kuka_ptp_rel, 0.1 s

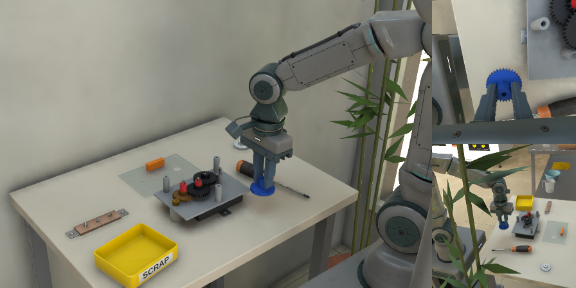R joints -18 -5 8 129 1 56 -67, 338 142 942, 0 0 -100, 100 4 0, 20. Torso joints 397. Camera -422 875 1617, 68 -54 -49, -61 -79 2

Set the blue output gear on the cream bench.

PTP_REL {A1 -0.05, A2 1.63, A3 0.14, A4 1.57, A5 -0.27, A6 -3.18, A7 0.34}
GRIP(0.4)
